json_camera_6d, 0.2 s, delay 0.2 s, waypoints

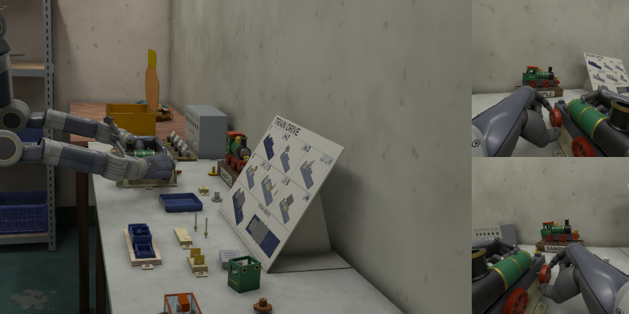R -231 50 1845, 3 40 92, 90 -40 14, 21, tips 15 22 124, 15 71 125, 6 45 63, -10 43 56, -22 42 50. L -256 15 1930, 41 74 -53, -90 41 -14, 22, tips 14 -21 124, 15 -72 125, 7 -44 66, -10 -42 58, -22 -41 53. Base. Camera 517, 5 -97 -22
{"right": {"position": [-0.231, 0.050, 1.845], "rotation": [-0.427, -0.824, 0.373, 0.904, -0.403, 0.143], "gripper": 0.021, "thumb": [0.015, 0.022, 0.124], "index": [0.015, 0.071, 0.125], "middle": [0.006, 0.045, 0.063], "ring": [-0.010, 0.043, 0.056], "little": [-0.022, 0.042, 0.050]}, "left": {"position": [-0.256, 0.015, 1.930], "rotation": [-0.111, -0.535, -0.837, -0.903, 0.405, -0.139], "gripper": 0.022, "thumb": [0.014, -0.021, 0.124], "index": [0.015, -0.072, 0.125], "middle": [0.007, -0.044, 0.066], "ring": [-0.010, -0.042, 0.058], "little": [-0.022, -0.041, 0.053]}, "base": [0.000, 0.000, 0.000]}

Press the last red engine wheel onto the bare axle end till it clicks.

{"right": {"position": [-0.233, 0.048, 1.849], "rotation": [-0.427, -0.824, 0.372, 0.904, -0.404, 0.144], "gripper": 0.006, "thumb": [0.016, 0.033, 0.122], "index": [0.016, 0.060, 0.123], "middle": [0.006, 0.044, 0.063], "ring": [-0.010, 0.043, 0.056], "little": [-0.021, 0.041, 0.052]}, "left": {"position": [-0.256, 0.019, 1.930], "rotation": [-0.111, -0.535, -0.838, -0.903, 0.405, -0.140], "gripper": 0.007, "thumb": [0.015, -0.028, 0.123], "index": [0.015, -0.067, 0.124], "middle": [0.007, -0.044, 0.066], "ring": [-0.010, -0.042, 0.058], "little": [-0.021, -0.041, 0.054]}, "base": [0.000, 0.000, 0.001]}
